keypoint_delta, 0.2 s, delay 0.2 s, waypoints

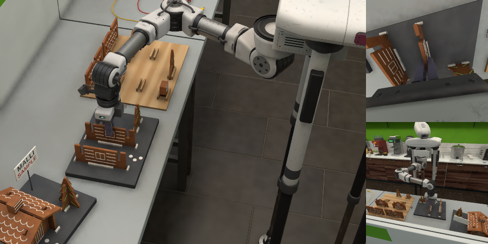R -194 1317 1348, 0 100 0, 21 0 98, 6. Base. Camera 1383, 2 69 73, 100 -3 0

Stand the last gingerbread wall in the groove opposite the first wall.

R499501500498499483506499518 B500500500
